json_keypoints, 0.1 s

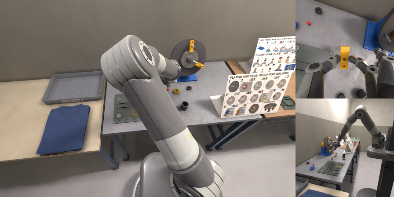R 666 58 1003, 53 6 -84, 30 -94 12, 21, tips 0 -24 175, 30 95 176, 0 20 177, -30 95 176. Base. Head 0 54. Camera 13 157 1694, 59 0 -81, 0 -100 0
{"arm": {"points": [602.5, 50.2, 1104.1, 660.1, 77.0, 1000.3, 672.6, 38.4, 1005.2], "thumb": [0.0, -23.7, 175.3], "index": [30.3, 94.7, 176.3], "middle": [0.0, 20.4, 177.4], "ring": [-30.3, 94.9, 176.5]}, "base": [0.0, 0.0, 0.000], "head": [-0.001, 0.940]}

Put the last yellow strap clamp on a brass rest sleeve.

{"arm": {"points": [595.4, 22.6, 1109.8, 670.4, 45.0, 1017.9, 672.5, 19.0, 1016.9], "thumb": [0.0, -14.9, 172.4], "index": [30.3, 94.3, 176.4], "middle": [0.0, 6.7, 172.1], "ring": [-30.3, 94.7, 176.6]}, "base": [-0.1, 0.0, 0.000]}
